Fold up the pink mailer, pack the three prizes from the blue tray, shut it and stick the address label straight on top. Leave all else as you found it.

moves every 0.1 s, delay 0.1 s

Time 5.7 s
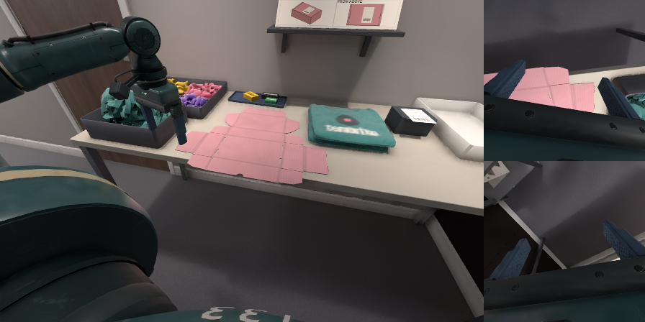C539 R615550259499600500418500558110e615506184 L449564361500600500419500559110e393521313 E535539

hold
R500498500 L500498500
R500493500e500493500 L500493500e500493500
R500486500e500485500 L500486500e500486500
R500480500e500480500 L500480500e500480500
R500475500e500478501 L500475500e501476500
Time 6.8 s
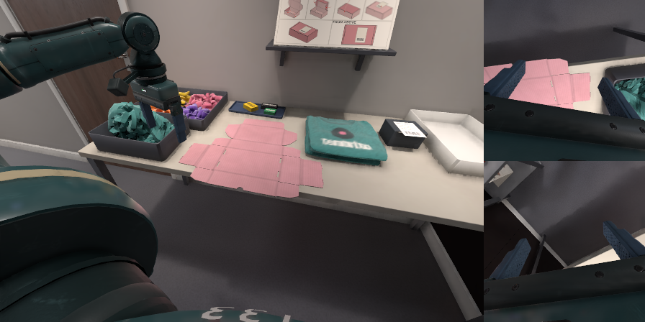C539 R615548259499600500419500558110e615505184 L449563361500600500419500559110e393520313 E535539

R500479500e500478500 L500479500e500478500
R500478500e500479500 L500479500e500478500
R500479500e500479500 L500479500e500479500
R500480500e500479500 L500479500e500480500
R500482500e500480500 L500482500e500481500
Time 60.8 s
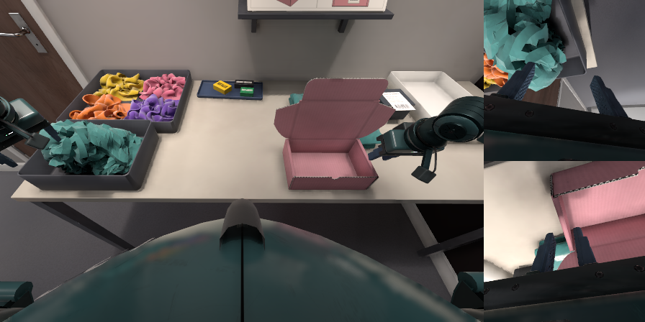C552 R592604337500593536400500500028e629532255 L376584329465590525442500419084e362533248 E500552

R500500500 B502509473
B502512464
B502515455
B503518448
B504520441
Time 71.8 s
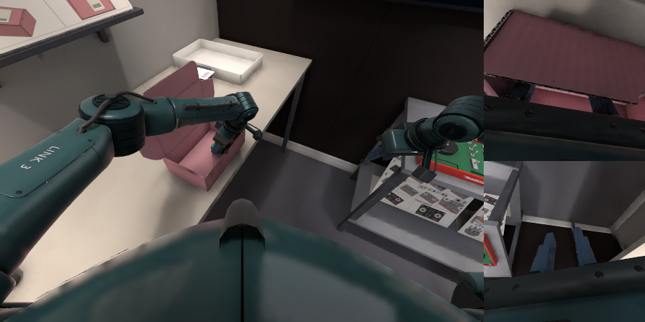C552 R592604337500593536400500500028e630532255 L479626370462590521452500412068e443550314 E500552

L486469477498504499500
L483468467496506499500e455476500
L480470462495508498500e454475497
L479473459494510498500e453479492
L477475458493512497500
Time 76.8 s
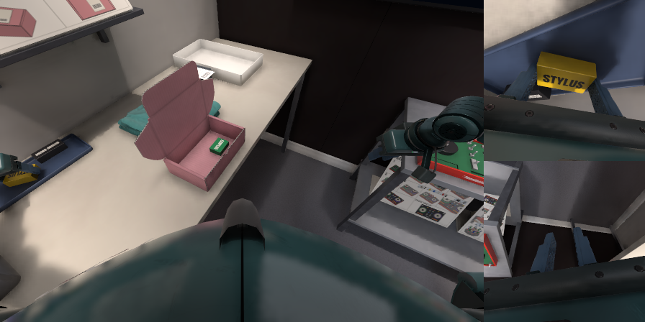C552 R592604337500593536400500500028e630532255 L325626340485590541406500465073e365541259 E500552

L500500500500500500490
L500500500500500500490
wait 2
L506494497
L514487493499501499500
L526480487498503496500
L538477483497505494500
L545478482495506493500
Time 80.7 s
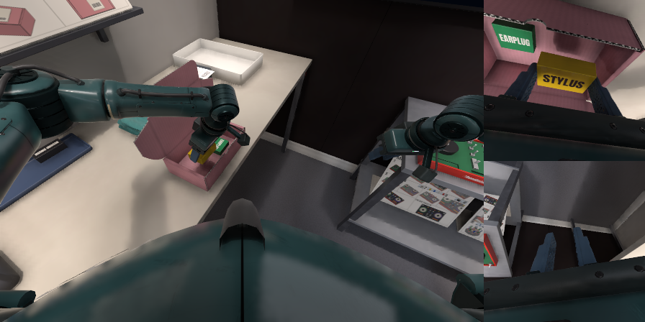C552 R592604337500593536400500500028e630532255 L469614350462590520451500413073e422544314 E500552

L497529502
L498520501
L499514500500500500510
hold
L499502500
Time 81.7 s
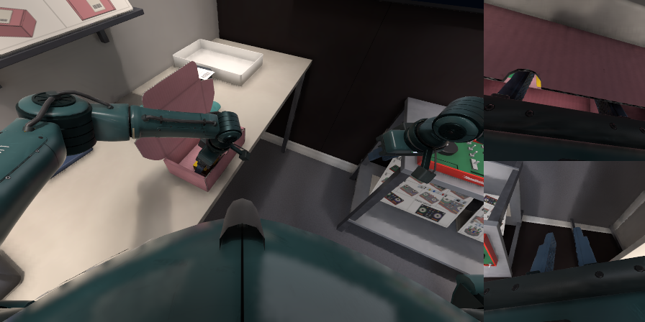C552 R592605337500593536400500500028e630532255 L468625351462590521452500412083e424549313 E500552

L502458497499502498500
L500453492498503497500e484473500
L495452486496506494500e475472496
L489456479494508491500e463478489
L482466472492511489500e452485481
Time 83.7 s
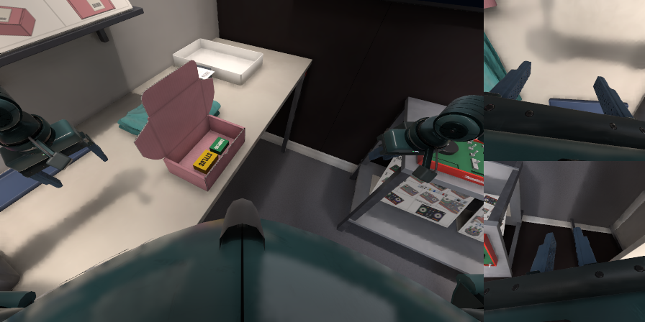C552 R592604337500593536400500500028e630532255 L396594323489597519427505432095e362534249 E500552

L453514525506492510500
L454515526507492510506e500500508
L455516527506493510500e501500512
L456516528506493509503
L458518529505494508500
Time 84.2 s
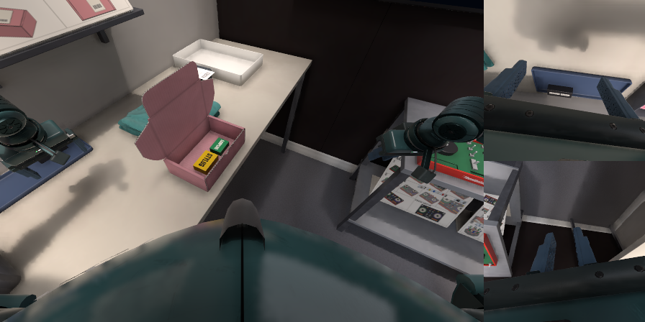C552 R592604337500593536400500500028e630532255 L371603337468591527437501422110e363535254 E500552

L459519529505494507500
L460519529504495506500
L461520529503496505500
L466519527503497504500
L473516522502498503500
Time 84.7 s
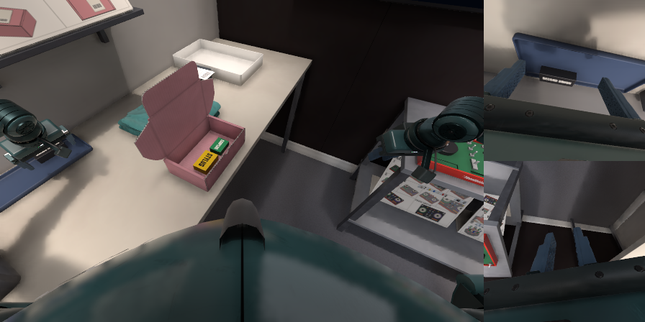C552 R592604337500593536400500500028e630532255 L350614352457586529444500417110e367540266 E500552

L485509513e506502514
L496503505501500500500
L501499502
hold
hold
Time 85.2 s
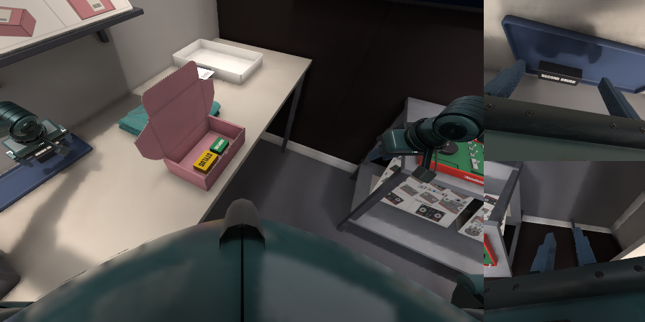C552 R592604337500593536400500500028e630532255 L346616356456585529444500417110e369540270 E500552

hold
L501500501
L501501501
hold
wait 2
L488504509500501500500
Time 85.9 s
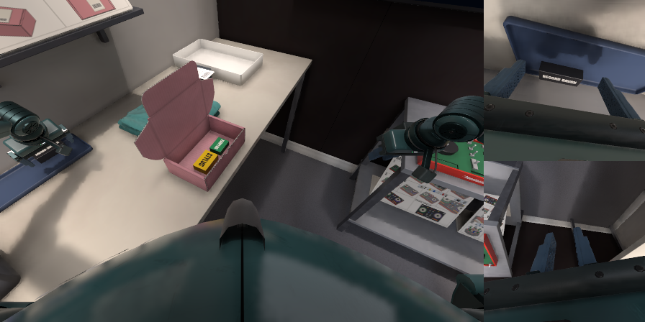C552 R592604337500593536400500500028e630532255 L346616356456585529444500417110e369541270 E500552

L475510517500502500500
L471515520
L473517518
L480514514
L487510509501500501460
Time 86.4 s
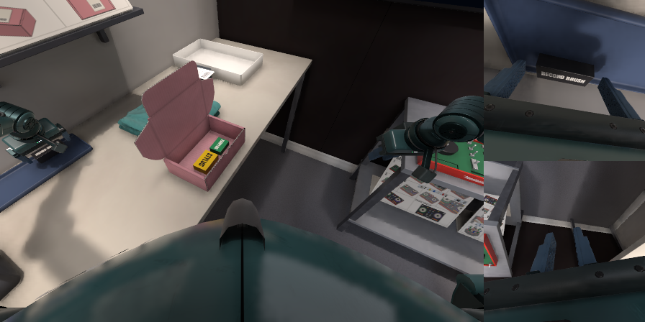C552 R592604337500593536400500500028e630532255 L334623364457585530443500418110e376547282 E500552

L494507504501500501460
L498504501500500500460
L500501500500500500460
L501500501500500500490
L500500500500500500490
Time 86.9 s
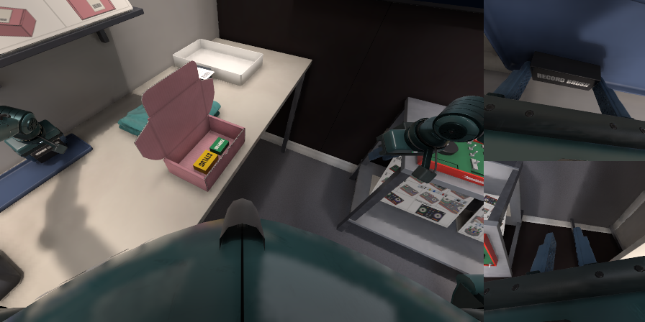C552 R592604337500593536400500500028e630532255 L332625366457585530443500418089e378549284 E500552

L500500500500500500490
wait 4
L499500500
hold
hold
L500500499
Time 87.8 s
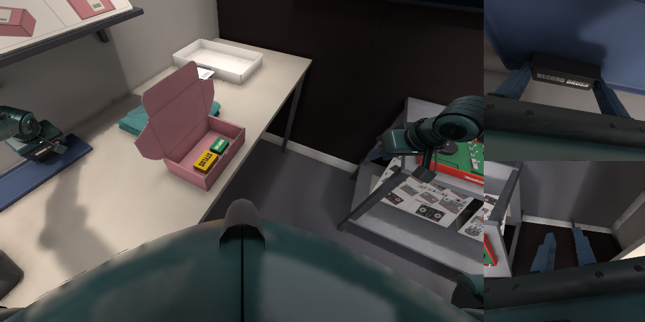C552 R592604337500593536400500500028e630532255 L331625366457585530443500418089e378549284 E500552

hold
L501500499
L505496498500501500500
L511491494499502500500
L523486485497503500500
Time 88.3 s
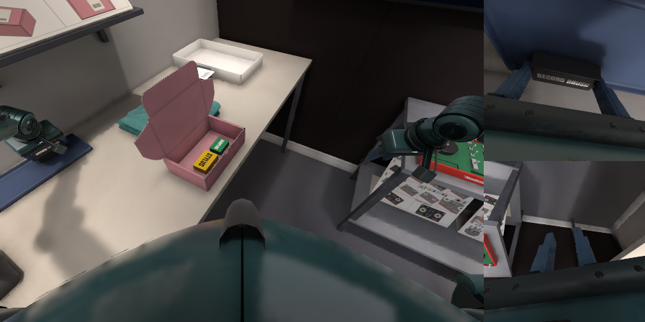C552 R592604337500593536400500500028e630532255 L334624364457585530442500419089e376547281 E500552

L536484477496504500500
L541485473496505499500
L542486472495505498500e486485473
L543486472494505497500e490487479
L543486472494505497500
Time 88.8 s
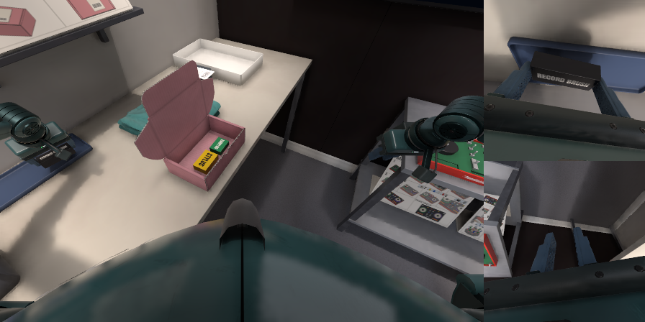C552 R592604337500593536400500500028e630532255 L355615350461588527435494424089e367539266 E500552

L543486471494505497500
L543485471494504497500
L543485472493504496500
L543485473493504496500
L544484473493504496500
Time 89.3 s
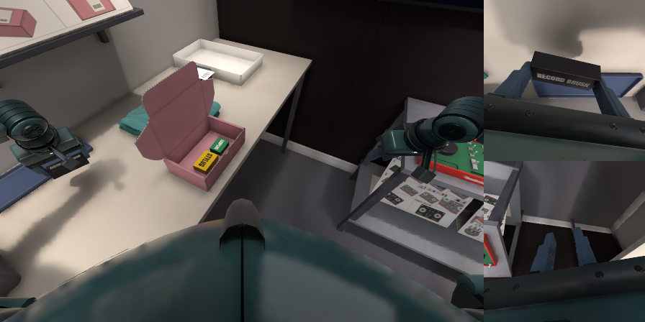C552 R592605337500593536400500500028e630532255 L378607335468592521428490431089e364536258 E500552

L544484473493504495500
L544484474493503495500
L545483475493502495500
L546482477493502494500
L547482478493501494500e504495517
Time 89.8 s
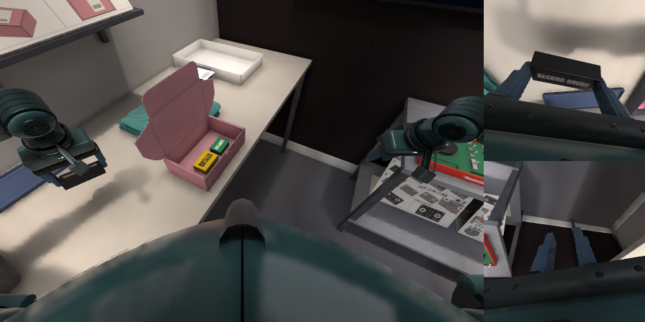C552 R592605337500593536400500500028e630532255 L401598321477597511424489436089e364535259 E500552

L548483482493501494500e507495523
L549483486494500495500e509495529
L550484492495498495500
L552486497496497496500
L550490506498496498500
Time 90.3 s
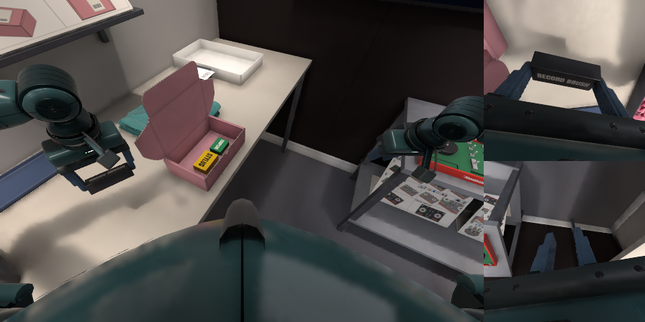C552 R592604337500593536400500500028e630532255 L428589314485599502424489436089e371533275 E500552

L548495516500494499500
L545501525502493501500e536499547
L540507531505492503500e538499542
L534511536508492505500e539501538
L530515539509492506500
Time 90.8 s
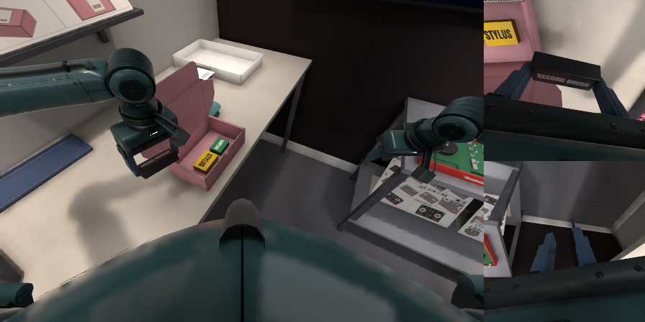C552 R592604337500593536400500500028e630532255 L451591328480598505434491425089e391533299 E500552

L526519541509492507500
L522522542510492508500
L517524542510493509500
L514527542510494509500
L510530542510495509500e539511513
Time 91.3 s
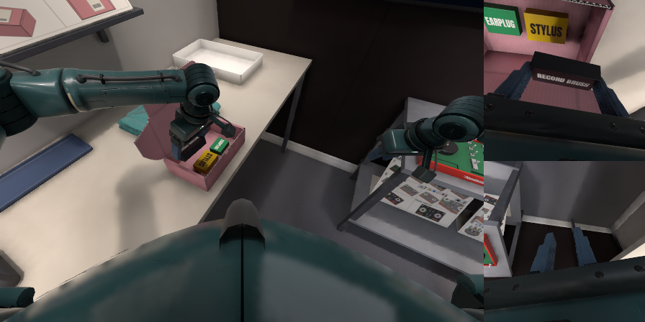C552 R592604337500593536400500500028e630532255 L463603350464592517447495415089e414538312 E500552

L504531540510495508500
L495532535508496507500
L489533527506498505500
L490530516
L493527507502500501500
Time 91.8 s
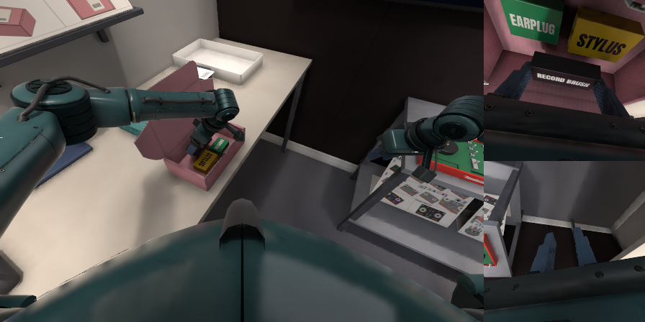C552 R592604337500593536400500500028e630532255 L462620365454585525453500412089e427547314 E500552

L496520502
L498513500500500500510
L499506500500500500509
hold
L500501500
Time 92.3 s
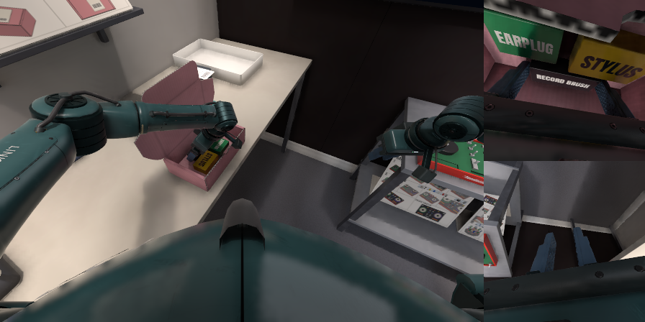C552 R592604337500593536400500500028e630532255 L461626366453585525453500412098e428551313 E500552

hold
hold
R486487500497489497494 L502486499e498488502
R473475501494478495489 L504474498
R467469501493473494500e492486524 L503472497
R467470501493473495494e490484526 L504478496
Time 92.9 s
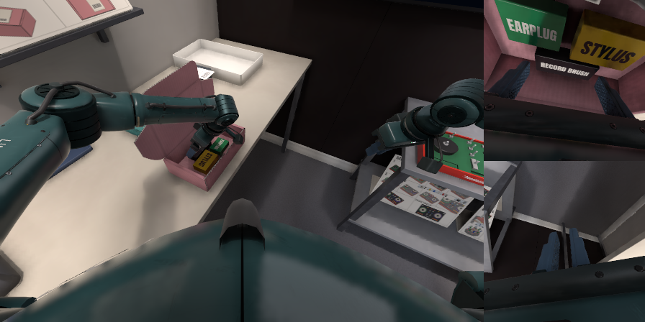C552 R583596337497596529403505474017e628529261 L462618365454585525453500412098e427546314 E500552

R467470501494472496500 L504479497
R468471501494473497497 L504480496
R468470501494473497500 L504480495
R467470501495473498494 L504481493499502500492
R467470501495472499500 L504482491498509497500
